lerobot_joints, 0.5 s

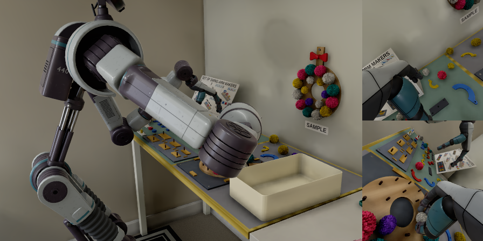R joints 60 60 -59 121 62 -48 -26, 577 -168 44, 24 -7 -97, 26 97 0, 27, tips 22 33 154, 34 80 155, 9 82 154. L joints 41 17 -14 126 11 -102 21, 641 173 151, 0 1 -100, -100 0 0, 119, tips 21 14 152, 33 -129 154, 9 -130 154. Torso joints 480. Base. Camera -213 -1273 620, 42 86 -29, 89 -45 -5
{"right_j1.pos": 59.7, "right_j2.pos": 60.1, "right_j3.pos": -59.5, "right_j4.pos": 121.1, "right_j5.pos": 61.9, "right_j6.pos": -48.2, "right_j7.pos": -26.0, "right_grip.pos": 23, "right_thumb_x.pos": 21.8, "right_thumb_y.pos": 33.1, "right_thumb_z.pos": 153.8, "right_index_x.pos": 33.7, "right_index_y.pos": 79.9, "right_index_z.pos": 155.2, "right_middle_x.pos": 8.8, "right_middle_y.pos": 81.9, "right_middle_z.pos": 154.4, "left_j1.pos": 40.6, "left_j2.pos": 17.3, "left_j3.pos": -13.6, "left_j4.pos": 125.9, "left_j5.pos": 11.1, "left_j6.pos": -102.4, "left_j7.pos": 21.0, "left_grip.pos": 100, "left_thumb_x.pos": 21.4, "left_thumb_y.pos": 13.7, "left_thumb_z.pos": 151.9, "left_index_x.pos": 33.0, "left_index_y.pos": -129.4, "left_index_z.pos": 153.7, "left_middle_x.pos": 9.0, "left_middle_y.pos": -130.1, "left_middle_z.pos": 154.5, "t1.pos": 479.5, "forward.pos": 0.0, "left.pos": 0.0, "turn_left.pos": 0.0}

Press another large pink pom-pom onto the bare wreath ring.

{"right_j1.pos": 60.6, "right_j2.pos": 60.7, "right_j3.pos": -58.8, "right_j4.pos": 122.1, "right_j5.pos": 62.9, "right_j6.pos": -49.3, "right_j7.pos": -25.6, "right_grip.pos": 27, "right_thumb_x.pos": 21.8, "right_thumb_y.pos": 32.1, "right_thumb_z.pos": 152.8, "right_index_x.pos": 33.2, "right_index_y.pos": 84.0, "right_index_z.pos": 154.2, "right_middle_x.pos": 8.8, "right_middle_y.pos": 83.8, "right_middle_z.pos": 154.4, "left_j1.pos": 41.4, "left_j2.pos": 16.6, "left_j3.pos": -14.5, "left_j4.pos": 123.9, "left_j5.pos": 10.3, "left_j6.pos": -101.2, "left_j7.pos": 21.1, "left_grip.pos": 91, "left_thumb_x.pos": 21.4, "left_thumb_y.pos": 6.7, "left_thumb_z.pos": 152.9, "left_index_x.pos": 33.3, "left_index_y.pos": -118.8, "left_index_z.pos": 154.9, "left_middle_x.pos": 9.0, "left_middle_y.pos": -122.0, "left_middle_z.pos": 154.4, "t1.pos": 479.5, "forward.pos": -0.1, "left.pos": -0.1, "turn_left.pos": 0.0}
